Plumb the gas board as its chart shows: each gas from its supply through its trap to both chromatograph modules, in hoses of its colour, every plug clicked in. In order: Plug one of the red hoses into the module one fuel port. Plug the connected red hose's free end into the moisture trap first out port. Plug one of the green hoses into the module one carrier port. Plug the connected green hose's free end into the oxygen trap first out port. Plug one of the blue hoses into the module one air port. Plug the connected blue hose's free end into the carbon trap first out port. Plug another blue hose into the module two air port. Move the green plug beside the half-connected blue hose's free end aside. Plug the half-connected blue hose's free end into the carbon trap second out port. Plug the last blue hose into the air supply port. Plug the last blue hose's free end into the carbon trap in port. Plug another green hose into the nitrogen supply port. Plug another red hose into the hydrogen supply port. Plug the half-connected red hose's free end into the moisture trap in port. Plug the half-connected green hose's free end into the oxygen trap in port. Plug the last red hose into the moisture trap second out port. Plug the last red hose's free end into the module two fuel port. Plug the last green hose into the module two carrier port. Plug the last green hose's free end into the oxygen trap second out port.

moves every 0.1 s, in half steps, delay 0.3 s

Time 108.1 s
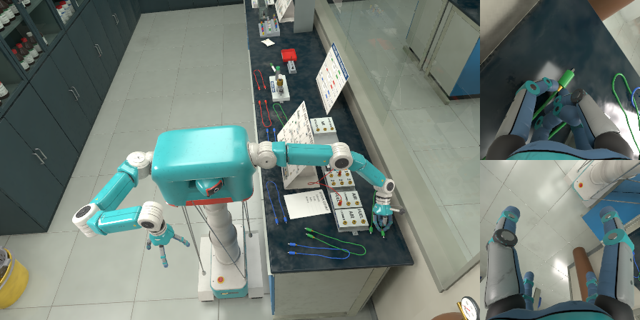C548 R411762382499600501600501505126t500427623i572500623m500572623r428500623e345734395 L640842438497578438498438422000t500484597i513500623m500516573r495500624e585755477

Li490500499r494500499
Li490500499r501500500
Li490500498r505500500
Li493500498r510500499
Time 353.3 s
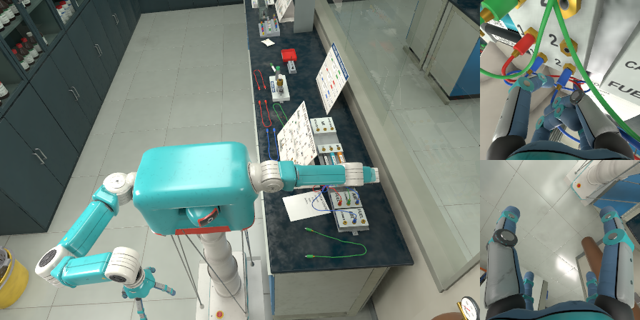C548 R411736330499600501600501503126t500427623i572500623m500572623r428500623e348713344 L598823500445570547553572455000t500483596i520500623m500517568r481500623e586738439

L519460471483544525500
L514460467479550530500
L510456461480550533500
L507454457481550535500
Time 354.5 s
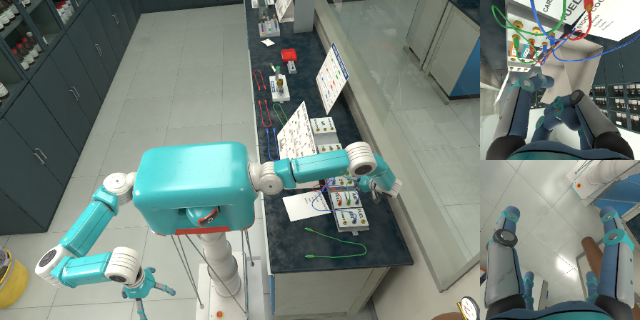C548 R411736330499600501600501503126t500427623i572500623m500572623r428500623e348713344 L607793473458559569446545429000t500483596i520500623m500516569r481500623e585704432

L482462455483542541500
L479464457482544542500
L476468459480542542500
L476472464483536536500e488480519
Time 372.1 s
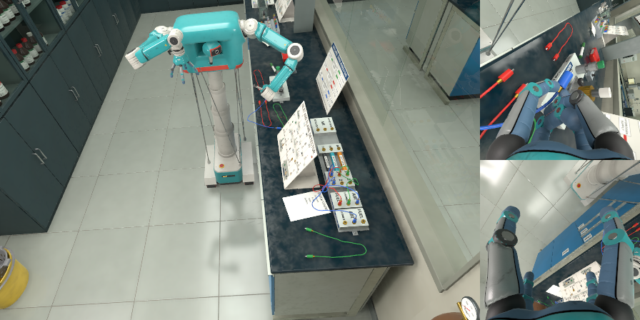C548 R399736629499600500600501504126t500427623i572500623m500572623r428500623e336714643 L515815694497546589471415543000t500483596i510500623m500517568r494500623e559746685

hold
hold
hold
hold
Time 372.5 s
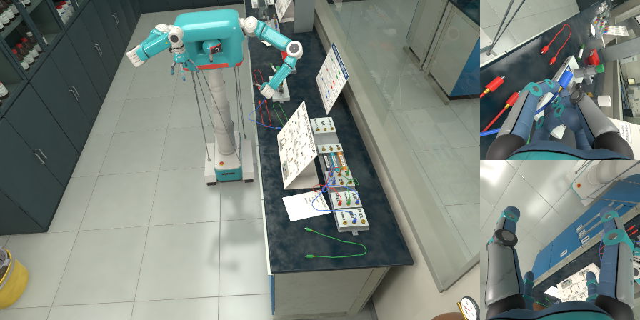C548 R399736631499600501600501504126t500427623i572500623m500572623r428500623e336714645 L514816696497546589471414543000t500483596i510500623m500517568r494500623e558746687

hold
hold
hold
hold
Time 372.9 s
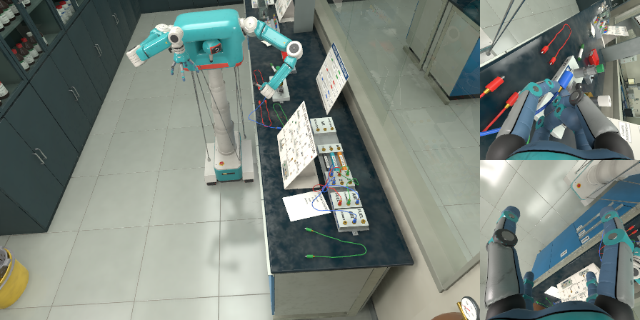C548 R399736632499600501600501504126t500427623i572500623m500572623r428500623e336714645 L514816696497546589471415543000t500483596i510500623m500516568r494500623e558746686

L503492514503498497500
L504484526509496493500
L506480537513494490500
L505478550515494489500
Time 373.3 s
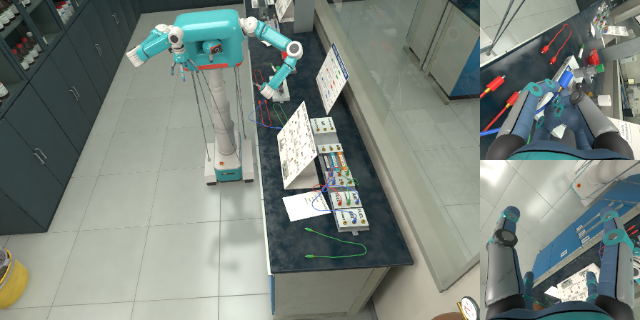C548 R399736632499600501600501504126t500427623i572500623m500572623r428500623e336714645 L514815697497546589471415543000t500483596i510500623m500517568r494500623e559746687

L503476564516494487500
L503478571514494487500
L501480565513496490500
L499484554509496493500
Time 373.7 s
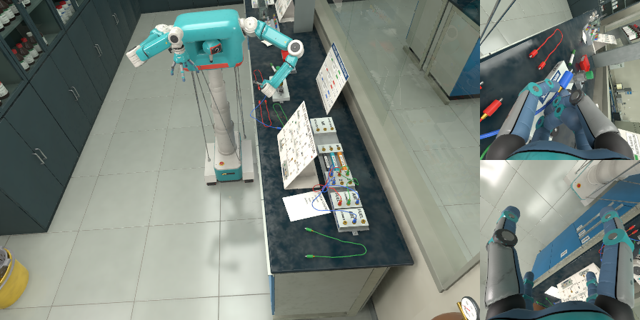C548 R399736632499600501600501504126t500427623i572500623m500572623r428500623e336714645 L516811706496537593463413533000t500483596i510500623m500516568r494500623e562744691

L499488543507496494500
L500492535
L500494520503500499500
hold
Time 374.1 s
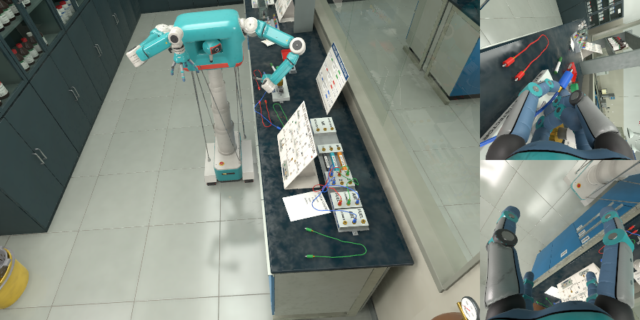C548 R399736632499600501600501504126t500427623i572500623m500572623r428500623e336714645 L516807719495529596455414524000t500483596i510500623m500516568r494500623e565743696

hold
hold
L499498502
hold
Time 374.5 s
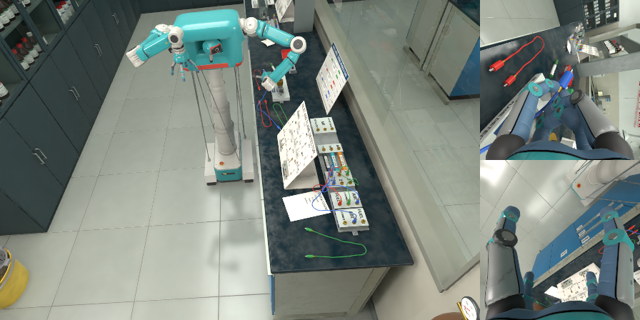C548 R399736632499600501600501504126t500427623i572500623m500572623r428500623e336714645 L516807722495527596454414522000t500483596i510500623m500517568r494500623e565743697

L499500502
hold
hold
hold
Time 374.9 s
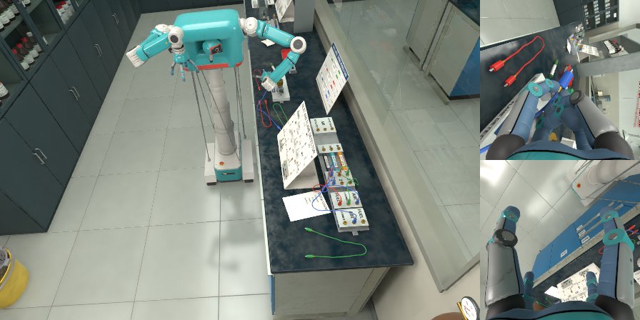C548 R399736632499600501600501504126t500427623i572500623m500572623r428500623e336714645 L516807722495527596455414522000t500483596i510500623m500516568r494500623e565743697

L499488502499496497500
L500480500500490496500
L497484497504482491500
L491492490508474486500
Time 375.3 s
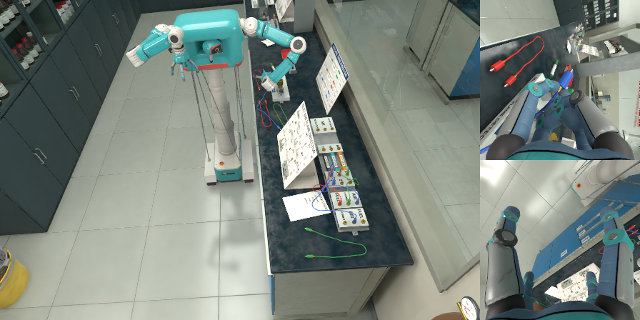C548 R399736632499600501600501504126t500427623i572500623m500572623r428500623e336714645 L516807722495527596454414522000t500483596i510500623m500517568r494500623e565743697

L483500480510466480500
L476506468514462478500
L469510461519462475500e490512483
L463512454523462475500e485520479
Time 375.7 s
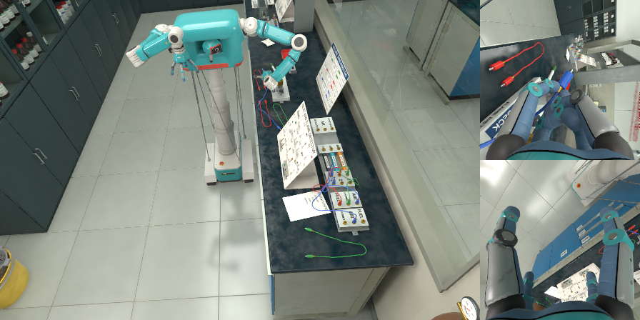C548 R399736632499600501600501504126t500427623i572500623m500572623r428500623e336714645 L514804720482525595444418511000t500483596i510500623m500517568r494500623e567741699

L462512451524464473500
L464510452525466471500
L468504452528468470500
L474496452530468469500
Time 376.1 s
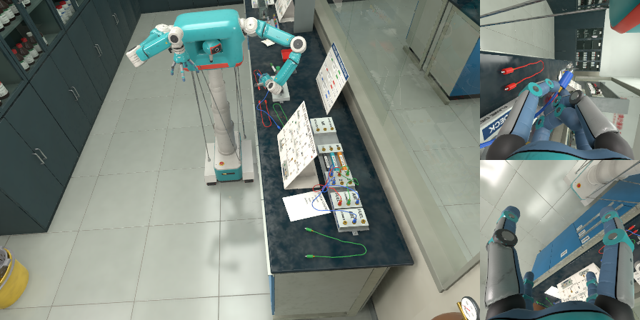C548 R399736632499600501600501504126t500427623i572500623m500572623r428500623e336713645 L506807711459516590431430481000t500483596i510500623m500516568r494500623e564745695

L486486457529468467500
L493478460529468467500
L503472462529468467500
L510464465531470467500
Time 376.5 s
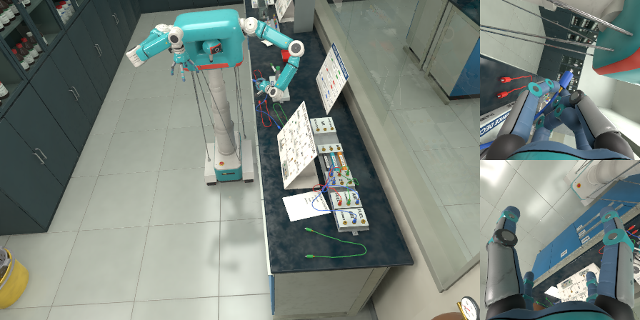C548 R399736632499600501600501504126t500427623i572500623m500572623r428500623e336713645 L499807700440510580426455450000t500483596i510500623m500517568r494500623e562747693

L517456470529470467500
L523450471530470465500
L531446474527470466500
L533442477526472470500
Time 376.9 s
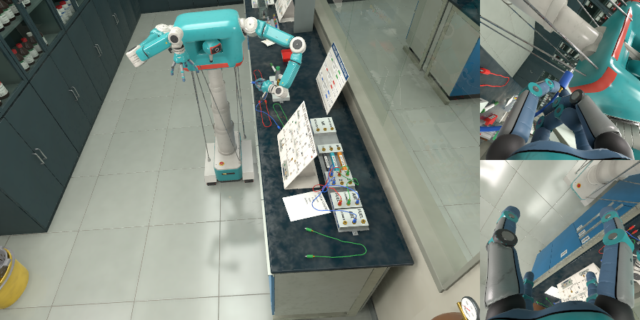C548 R399736632499600501600501504126t500427623i572500623m500572623r428500623e336713645 L500801691426510566433488427000t500483596i510500623m500517568r494500623e566738696

L538444481523472471500
L544444484523472471500
L549444488521472472500
L554446490521470472500
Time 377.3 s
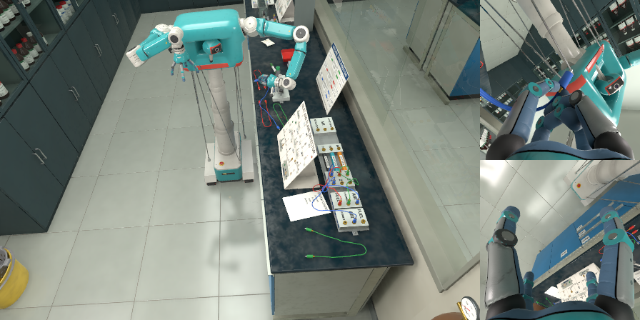C548 R399736632499600501600501504126t500427623i572500623m500572623r428500623e336713645 L507789684416519551452519414000t500483596i510500623m500516568r494500623e570724704

L559448494520468474500
L564450499517470475500
L571450502515470476500
L576452506513470479500
